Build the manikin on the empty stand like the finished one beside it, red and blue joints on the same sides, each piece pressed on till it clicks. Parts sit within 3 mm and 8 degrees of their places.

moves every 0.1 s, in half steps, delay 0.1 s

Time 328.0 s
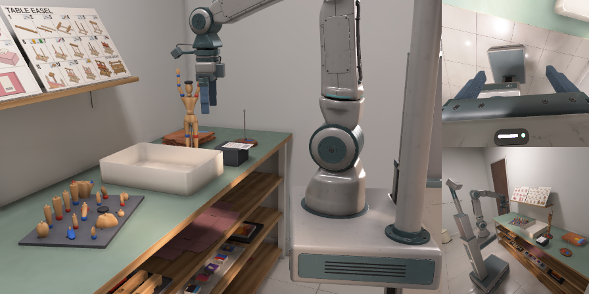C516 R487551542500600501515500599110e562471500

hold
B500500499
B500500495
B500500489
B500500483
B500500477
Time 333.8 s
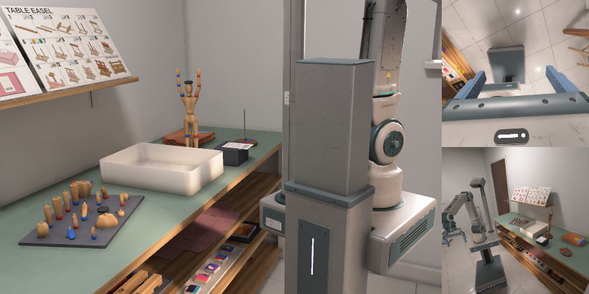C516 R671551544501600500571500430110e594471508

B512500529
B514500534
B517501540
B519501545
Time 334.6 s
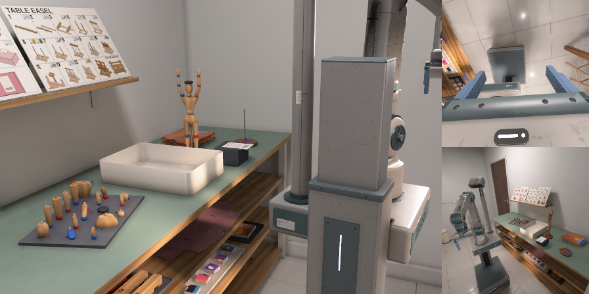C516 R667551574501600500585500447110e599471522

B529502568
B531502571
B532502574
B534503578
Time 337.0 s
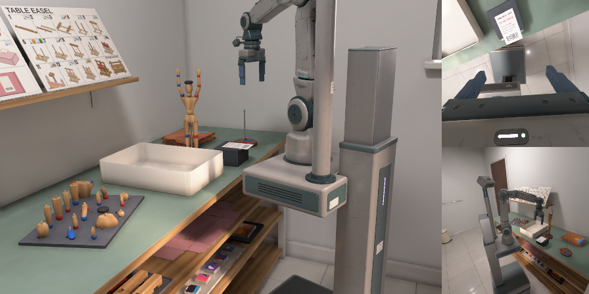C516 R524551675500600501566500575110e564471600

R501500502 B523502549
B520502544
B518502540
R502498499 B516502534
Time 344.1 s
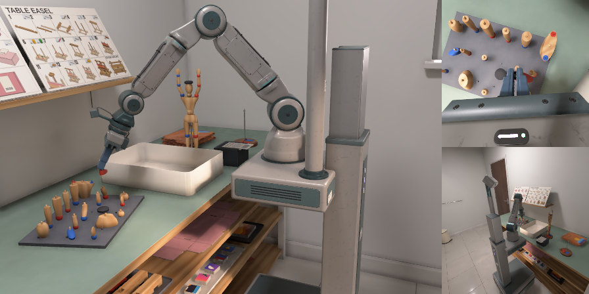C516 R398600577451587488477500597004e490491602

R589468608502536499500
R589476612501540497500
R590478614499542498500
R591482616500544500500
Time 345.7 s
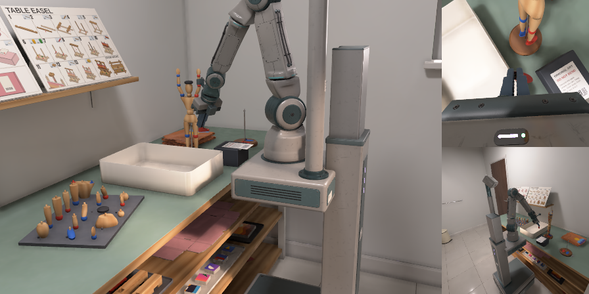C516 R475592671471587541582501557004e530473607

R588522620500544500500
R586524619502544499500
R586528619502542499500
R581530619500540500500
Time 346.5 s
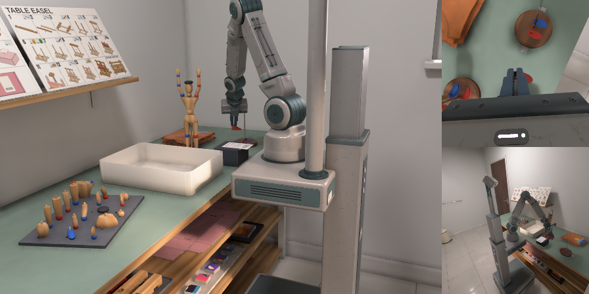C516 R510603721498587549600500503004e519483639

R542548593500512500500
R527544576500506500500
R517538558503504501500
R507526537503502501500
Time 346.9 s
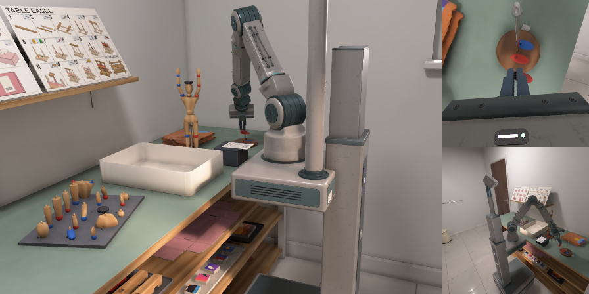C516 R520613740504587549600500493004e521493657

R503516521
R500506509
R499502503
hold
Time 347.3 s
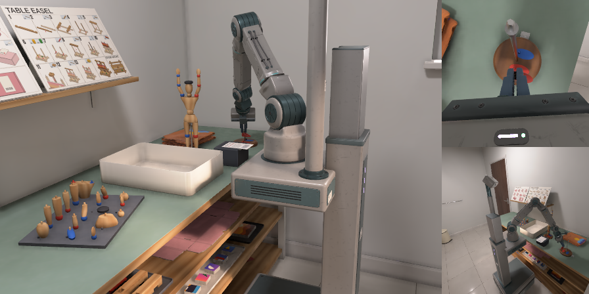C516 R521617746504587550600500492004e520497663

hold
R499496507
R498496514
R497510517
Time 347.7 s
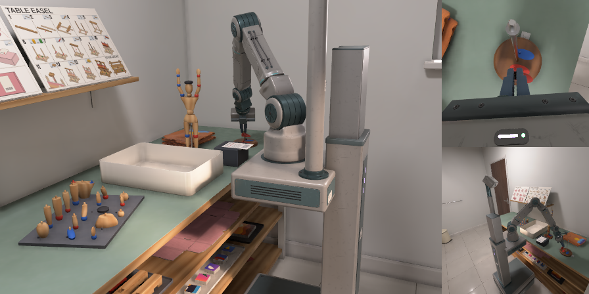C516 R521617747504586550600500492004e521497663

R496526515
R498528510
R500520504
R500510500500502500500
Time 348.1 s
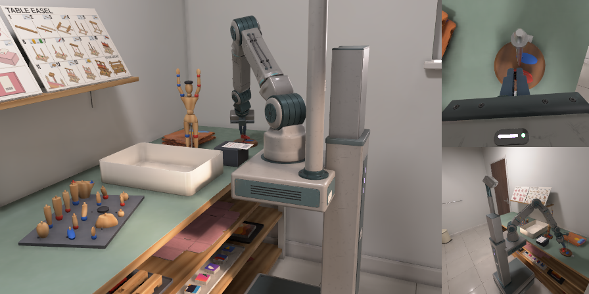C516 R520621750504587550600500492004e520501666

hold
hold
hold
R502502504500498500500
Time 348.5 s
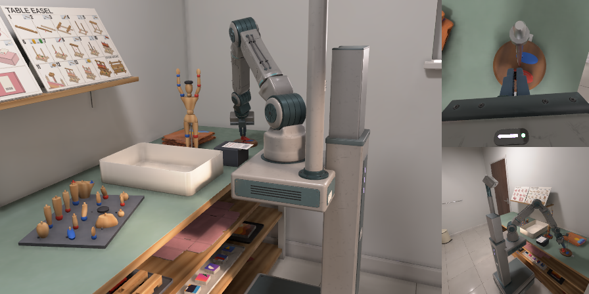C516 R520622750504587550600500491004e519502667

R503506507
R503510505
R501510502
R500512500
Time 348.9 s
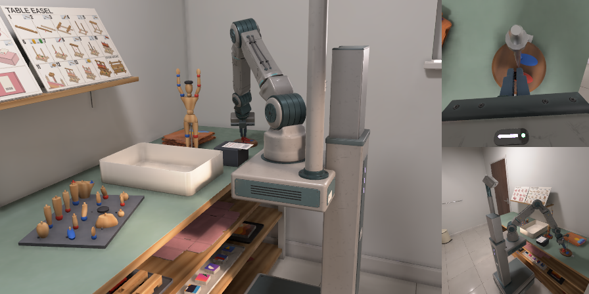C516 R521624751504587550600500492004e519503668

R500514500
R500522500
R500524500
R499526498
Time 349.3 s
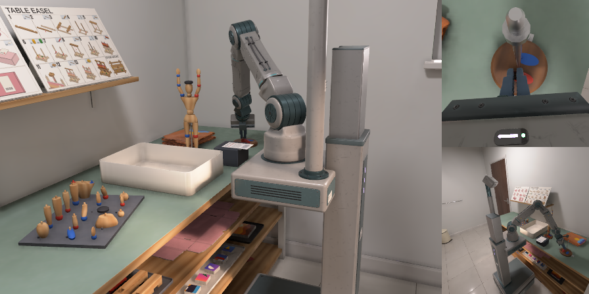C516 R521626751504586551600500492005e518505669

R502522499
R500512500
R500504500
R500502500
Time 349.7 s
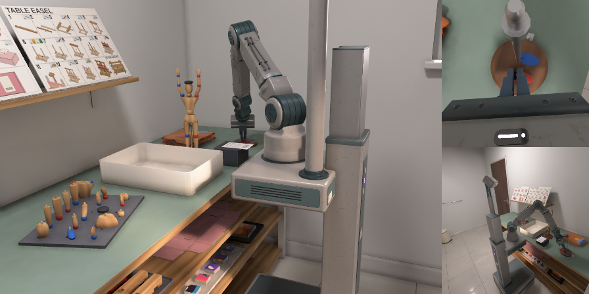C516 R521626751504586551600500492005e518505669

hold
hold
R500500500500500500510
R500500500500500500508
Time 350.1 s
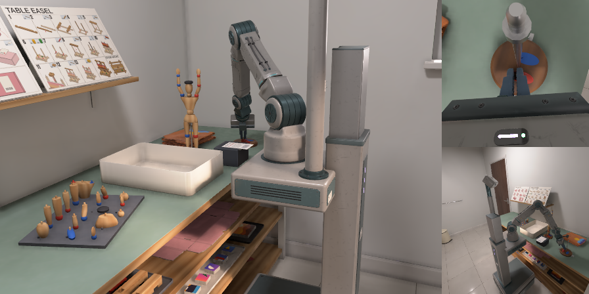C516 R521626751504587550600500492007e518505669

hold
hold
R502496499
R503490496
R504478485
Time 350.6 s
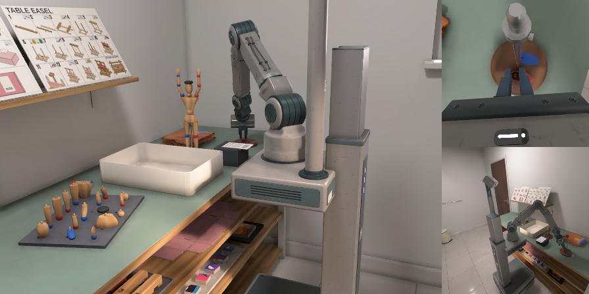C516 R521626751504587550600500492013e518504669

R506466471
R496454451
R484450430500498500500
R464450411500494500500
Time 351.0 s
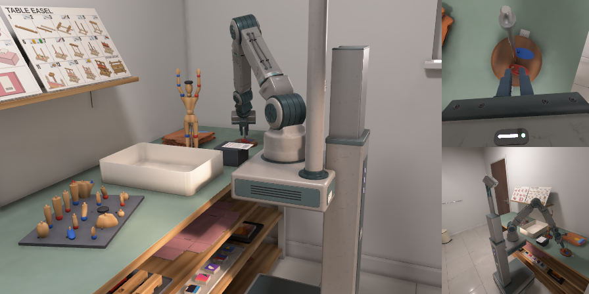C516 R521619745504587550600500492013e519498663

R450452395499490498500
R437458388499486498500
R429466385497482499500
R427472384497478499500
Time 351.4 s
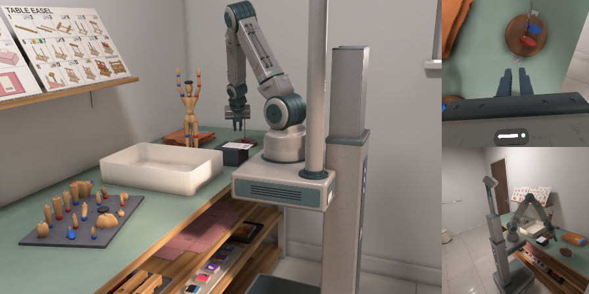C516 R511609724501586550600500499013e514487643

R424476383497472499500
R421480381498468501500
R421482382498466501500
R421484382497462499500
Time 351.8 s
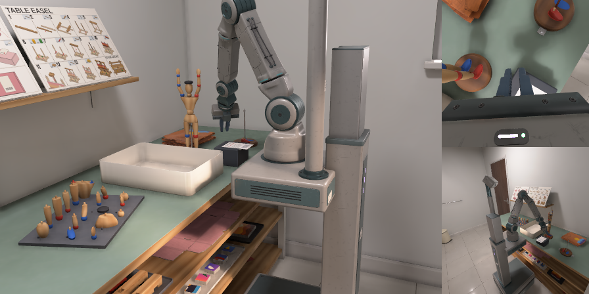C516 R495604699491587548598500518013e512480623

R419488381496460497500
R420490379497460499500
R420492379497462499500
R421492378497460499505
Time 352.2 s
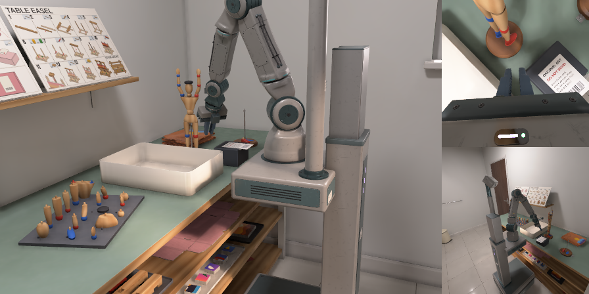C516 R479601674479588543590500544013e516477607

R421494378497460499500
R423496377497460499500
R422498375496460497500
R422498375496460497500
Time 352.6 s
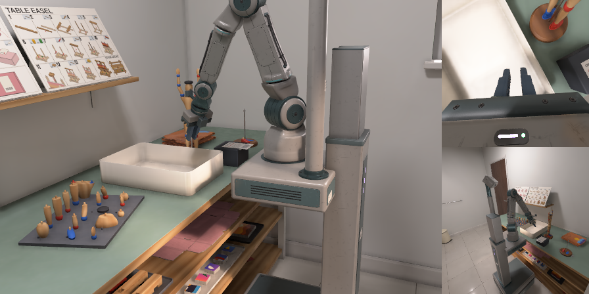C516 R462600649469589534574500568018e518476596

R425500376497460499500
R427502375497460499500
R429504374497460499500
R429504374497462499500
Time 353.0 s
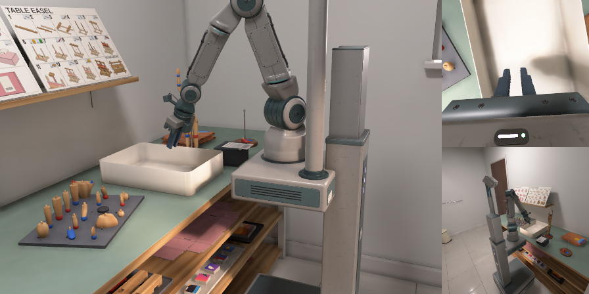C516 R446600622462590523551500586018e517477590

R429506374498462496500
R429508374498460496500
R431510375499460498500e454522496
R433512375497460499500e451526495
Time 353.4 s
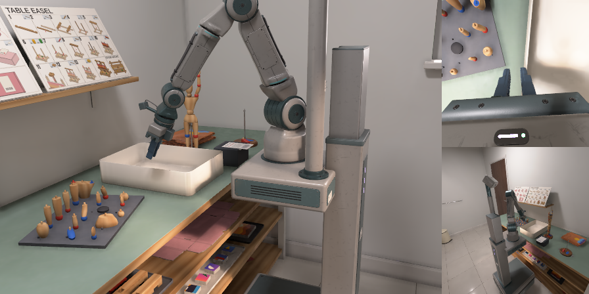C516 R431601596460591511525499597018e511480586

R433514375497462499500e446532490
R431516375499464498500e441538484
R432518377499466498500e439544478
R434522376499468498500e439550469
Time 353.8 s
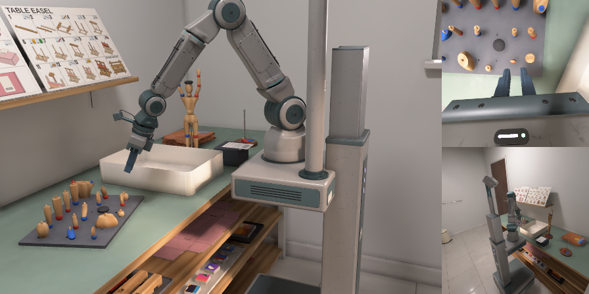C516 R417604570459591500498499600018e500487583

R435526378499472498500
R433530379499478498500
R433536384498484501500
R436542393498488501500
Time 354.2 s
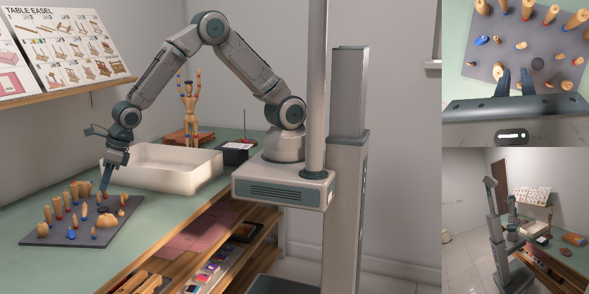C516 R403609544462592492478500598018e487499576

R440546411500492500500
R446548437500496500500
R455548462
R467540482
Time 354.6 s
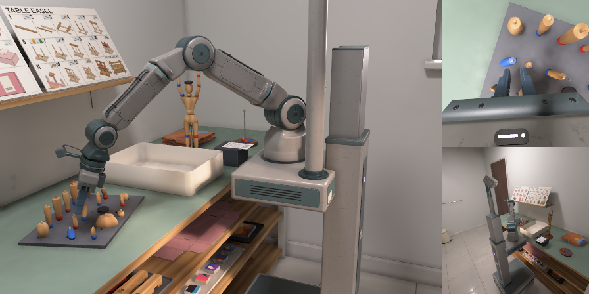C516 R390618525463592489472500596018e476516567

R478526495
R487514502
hold
R501502502
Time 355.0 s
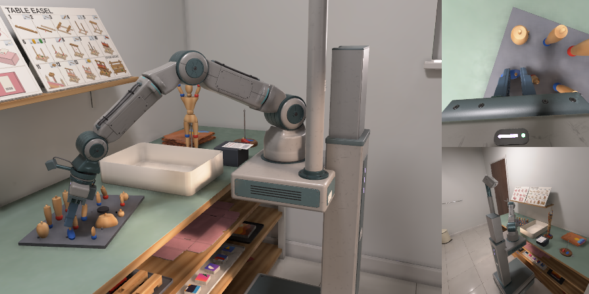C516 R385625523463592489472500596018e472524565

hold
hold
hold
R500510500500498500500
R500520500
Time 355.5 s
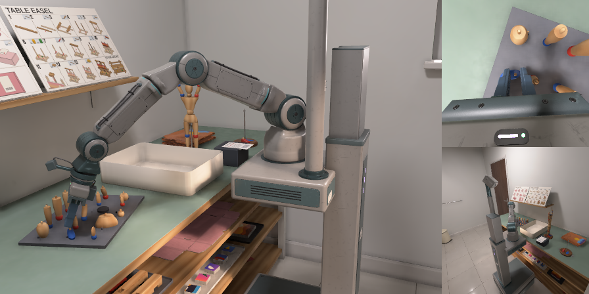C516 R385625523463592489471500596018e472524565

R500518500
hold
R500500500
R500500500500500500482
hold
